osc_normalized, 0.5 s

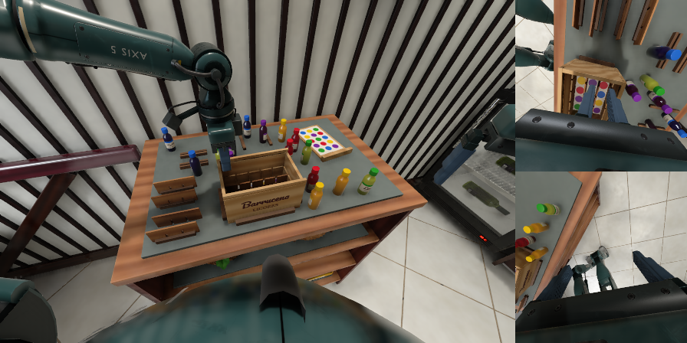R 336 -336 231, 0 0 -100, -42 -91 0, 110. L 448 114 153, 0 -1 -100, 94 34 -1, 22. Base. Head 5 45. Camera 110 7 466, 70 6 -71, 9 -100 0

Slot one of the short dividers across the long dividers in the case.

[0.000, 0.000, 0.000, 0.000, 0.000, 0.000, -1.00, 0.061, 0.724, -0.057, 0.000, 0.000, 0.000, 0.56, 0.000, 0.000, 0.000, 0.000, 0.000]
